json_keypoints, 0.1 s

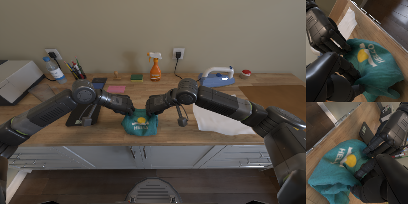R 403 -5 1025, 29 4 -96, -1 100 3, 0, tips 16 44 124, 21 60 125, 2 51 127, -13 48 122, -27 50 110. L 404 127 1025, 29 -4 -96, 1 100 -4, 1, tips 15 -40 125, 20 -58 125, 5 -54 127, -13 -47 122, -28 -49 110. Base. Head 0 48. Camera 71 1 1480, 67 0 -74, 0 -100 0
{"right": {"points": [367.2, -9.3, 1139.7, 402.7, -15.0, 1024.8, 402.4, 5.0, 1025.5], "thumb": [16.4, 43.8, 124.0], "index": [20.6, 59.7, 125.4], "middle": [2.2, 51.3, 126.8], "ring": [-12.7, 48.0, 121.9], "little": [-27.3, 50.4, 109.5]}, "left": {"points": [369.0, 131.7, 1139.8, 404.1, 137.1, 1024.7, 403.9, 116.5, 1025.5], "thumb": [15.5, -40.0, 124.8], "index": [20.3, -57.5, 125.5], "middle": [4.8, -53.8, 127.1], "ring": [-12.8, -47.1, 122.0], "little": [-28.1, -48.5, 109.6]}, "base": [0.0, 0.0, 0.000], "head": [-0.001, 0.836]}

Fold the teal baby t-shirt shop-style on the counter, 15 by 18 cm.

{"right": {"points": [368.3, -9.7, 1135.3, 401.5, -15.4, 1019.6, 401.3, 4.6, 1020.3], "thumb": [17.4, 63.5, 115.2], "index": [20.2, 48.7, 120.8], "middle": [4.3, 41.7, 122.0], "little": [-27.2, 50.5, 109.5]}, "left": {"points": [368.1, 131.4, 1135.0, 402.1, 137.5, 1019.6, 401.9, 117.5, 1020.3], "thumb": [17.6, -63.7, 114.6], "index": [20.1, -44.2, 120.3], "middle": [5.0, -42.9, 121.9], "ring": [-12.8, -46.8, 121.9], "little": [-28.0, -48.5, 109.6]}, "base": [0.0, -0.1, 0.000], "head": [-0.004, 0.834]}
